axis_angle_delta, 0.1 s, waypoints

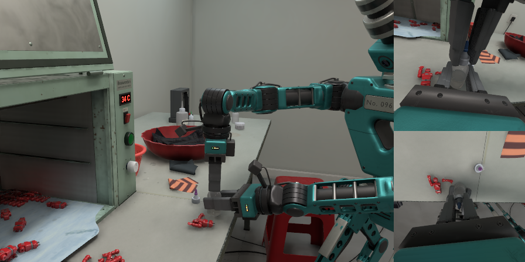R 612 -104 831, 0 0 -100, -55 -83 0, 22. L 615 -109 787, 57 -80 -21, -81 -58 0, 34. Camera 1035 559 1150, -47 -85 -23, -88 48 1

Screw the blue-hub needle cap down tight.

right position: 0.0 0.0 0.0; rotation: 0.00 0.00 -1.00 48.1; gripper: 1.7
left position: 0.0 -0.1 0.0; rotation: -0.84 -0.38 -0.37 0.3; gripper: 2.8
